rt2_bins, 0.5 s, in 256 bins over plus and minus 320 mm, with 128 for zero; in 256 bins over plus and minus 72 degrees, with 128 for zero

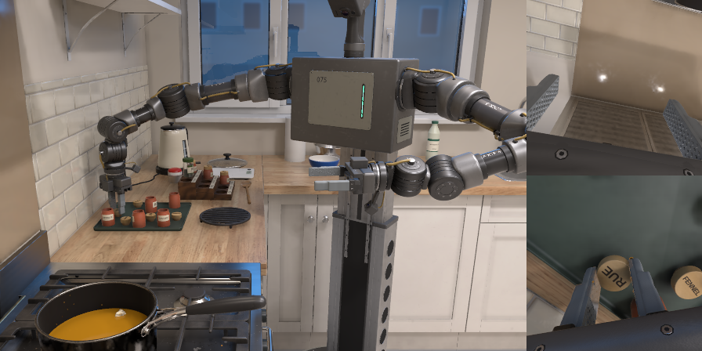R 469 -671 944, 0 0 -100, -9 100 0, 31. L 532 155 1209, 60 -80 -3, 80 60 0, 109. Base. Camera 1454 673 1496, -78 -57 -26, -59 81 1

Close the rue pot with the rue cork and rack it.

0 94 141 153 128 129 133 209 128 128 128 128 128 128 1 128 128 128
